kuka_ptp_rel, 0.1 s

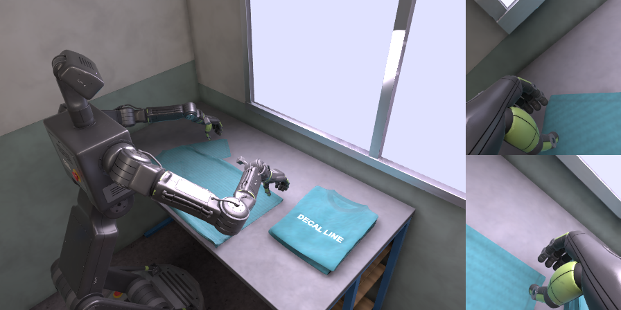R joints 46 53 -63 91 37 -49 47, 560 -301 59, 5 1 -100, 100 0 5, 37, tips 15 21 125, 21 73 126, 4 72 125, -12 73 122, -28 75 109. L joints 55 27 -61 66 33 -54 40, 657 192 61, 5 0 -100, -100 1 -5, 45, tips 15 -16 124, 21 -77 125, 4 -77 125, -12 -78 122, -27 -79 109. Torso joints 461. Base. Camera -240 -1030 1061, 51 62 -60, 73 -68 -7

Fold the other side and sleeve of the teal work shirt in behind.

R: PTP_REL {A1 0.48, A2 -0.90, A3 -0.06, A4 -1.63, A5 0.59, A6 0.31, A7 -1.00}
R: GRIP(37.3)
L: PTP_REL {A1 0.88, A2 -1.84, A3 0.07, A4 -3.65, A5 0.55, A6 1.23, A7 -1.47}
L: GRIP(45.4)
